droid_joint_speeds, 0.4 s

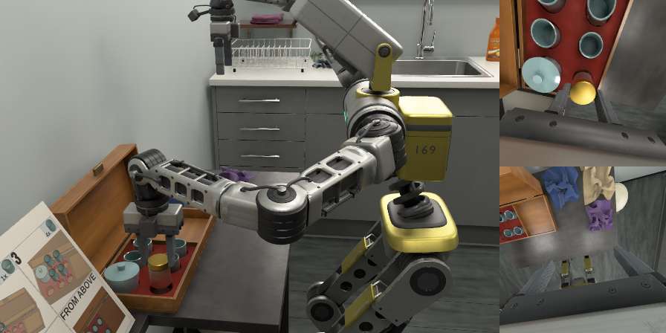R joints 148 22 -127 73 -38 100 -142, 439 -157 1181, 0 0 -100, 0 -100 0, 110. L joints 76 54 -71 82 81 -97 -64, 502 344 874, 0 0 -100, -100 0 0, 45. Torso joints 336. Base. Camera 178 1212 1452, 13 -91 -38, -99 -13 -3

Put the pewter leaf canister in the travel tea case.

[0.00, 0.00, 0.00, 0.00, 0.00, 0.00, 0.00, 0.00, -0.07, 0.00, -0.01, -0.01, -0.03, 0.07, -0.01, 0.66, 0.000, 0.000, 0.000, 0.000]
